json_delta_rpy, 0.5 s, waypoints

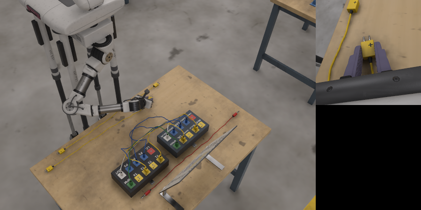R 489 138 18, -26 78 -57, 95 32 0, 23. Base. Camera 1511 -815 1649, -45 45 -77, 70 71 1

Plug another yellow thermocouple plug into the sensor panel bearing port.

{"arm": {"position": {"x": 86.1, "y": -26.5, "z": 123.4}, "rotation": {"roll": -18.5, "pitch": -0.3, "yaw": -0.9}, "grip": 0.00}, "base": {"forward": 0.0, "left": 0.1, "turn_left": 0.0}}
